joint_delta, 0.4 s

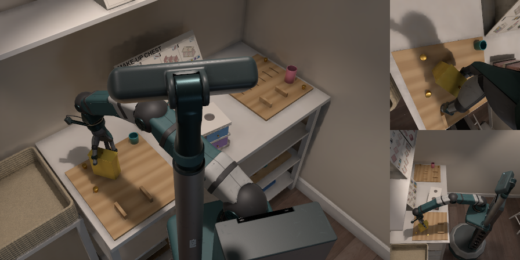R joints -37 63 57 77 70, 501 378 889, -68 20 -70, 52 -55 -65, 66, tips 15 6 125, 21 88 125, 4 87 126. Torso joints 653. Base. Camera -431 253 1980, 67 -16 -73, -23 -97 0

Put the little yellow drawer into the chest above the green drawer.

R500501498500500466t500524500i501486501m500486500 B500500500
